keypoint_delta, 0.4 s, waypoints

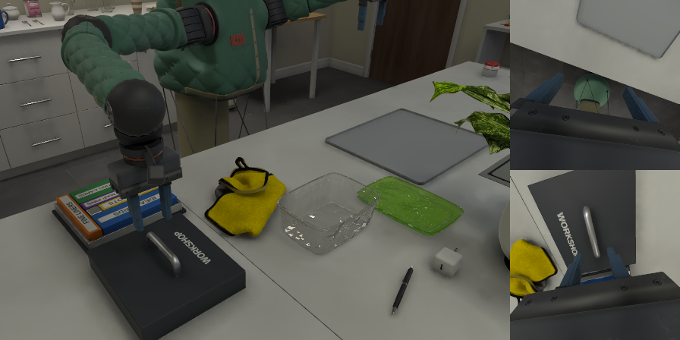R -181 446 609, 0 100 0, -78 0 -63, 44. L 383 267 1444, 0 100 0, -68 0 -73, 110. Base. Camera 573, 0 50 87, 100 0 0

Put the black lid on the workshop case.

R517549481498500502499499501 L501500499 B500500500
